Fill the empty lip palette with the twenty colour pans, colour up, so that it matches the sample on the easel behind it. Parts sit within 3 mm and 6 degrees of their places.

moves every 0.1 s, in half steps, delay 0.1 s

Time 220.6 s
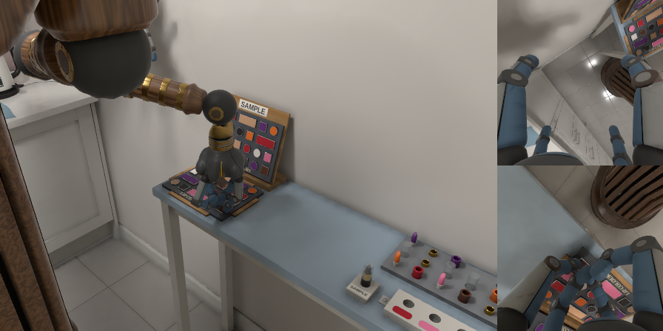C531 R483671480500600500424500565013t500488678i534500632m501520678r517500649e384571483 L403596578500600500589500455195t500610679i610500679m500390679r390500679e301526553

Rt500495500
Rt500495500
Rt500495500
Rt500496500
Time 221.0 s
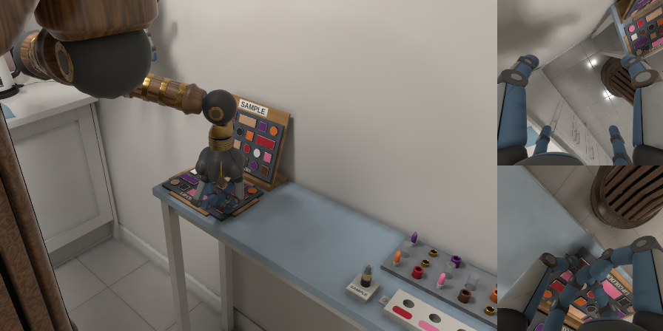C531 R483671480500600500424500565020t500482678i534500632m501522678r517500649e384571482 L403596578500600500589500455195t500610679i610500679m500390679r390500679e301526553

hold
Rt500499500m500501501
hold
hold
R500492498
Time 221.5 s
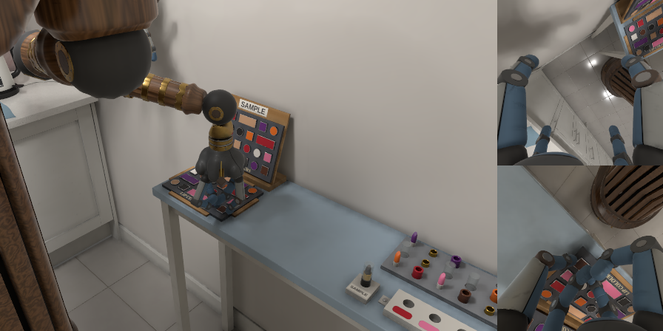C531 R483671480500600500424500565025t500478678i534500632m501523679r517500649e384571482 L403596578500600500589500455195t500610679i610500679m500390679r390500679e301526553

R500482500
R498468504
R495456507e490476499
R495442511
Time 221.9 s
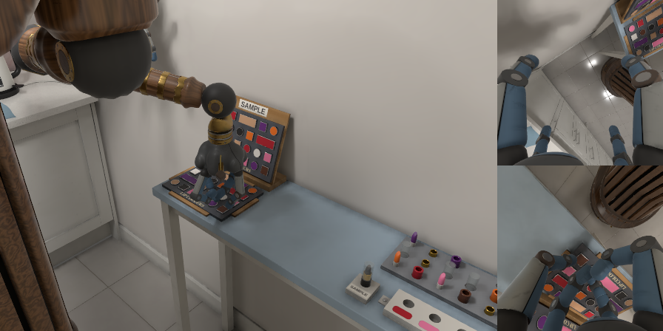C531 R483665481500600500424500565025t500478679i534500632m501523679r517500649e383568483 L403596578500600500589500455195t500610679i610500679m500390679r390500679e301526553

R494430513
R492416517
R492408521
R489408527e487440494
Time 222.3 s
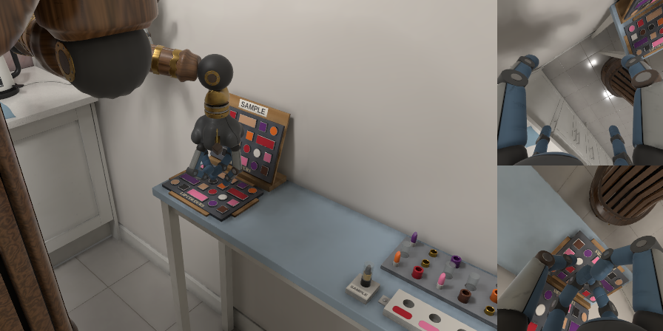C531 R481649485500600501424500565025t500478679i534500632m501523679r517500649e380558483 L402596578500600500589500455195t500610679i610500679m500390679r390500679e301526553

R486410535e481444488 Le502506502
R481418546
R478428556
R477442558
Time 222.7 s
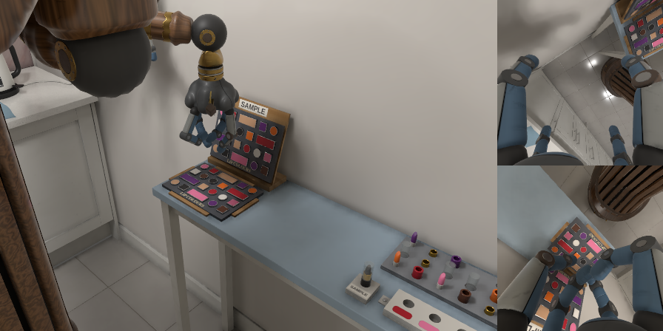C531 R477629494500600500424500566025t500478679i534500632m501523679r517500649e376544480 L402596578500600500589500455195t500610679i610500679m500390679r390500679e301526553

R478454552
R484464538
R491472523
R495480511
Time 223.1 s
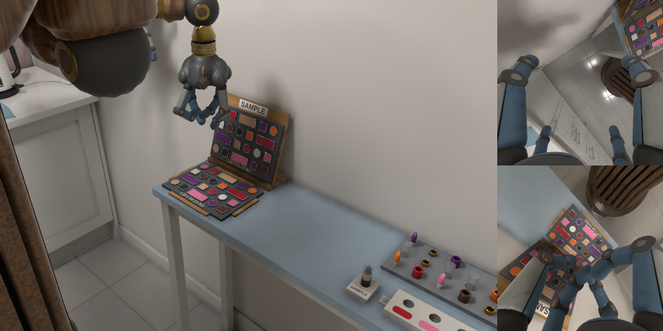C531 R473620505500600500424500565025t500478679i534500632m501523679r517500649e373537477 L402596578500600500589500455195t500610679i610500679m500390679r390500679e301526553

R497488506
hold
hold
hold
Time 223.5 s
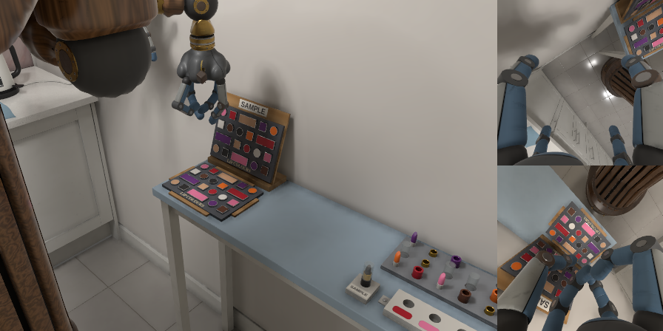C531 R472618507500600500424500565025t500478679i534500632m501523679r517500649e373535477 L403596578500600500589500455195t500610679i610500679m500390679r390500679e301526553

hold
hold
R500498496
hold
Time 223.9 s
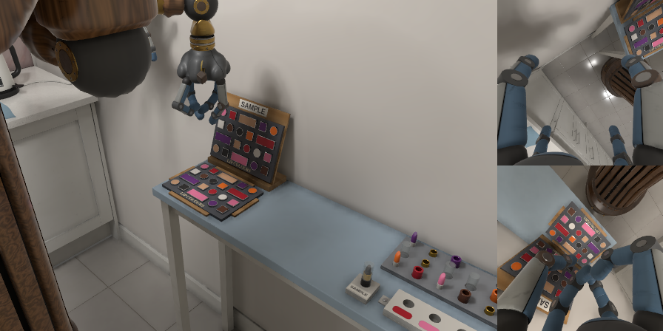C531 R472618507500600500424500565025t500478679i534500632m501523679r517500649e373535477 L402596578500600500589500455195t500610679i610500679m500390679r390500679e301526553

hold
hold
hold
hold
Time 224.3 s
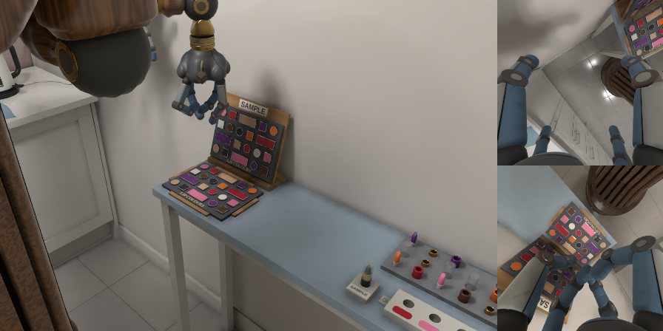C531 R472618507500600500424500565025t500478679i534500632m501523679r517500649e373535477 L403596578500600500589500455195t500610679i610500679m500390679r390500679e301526553

done
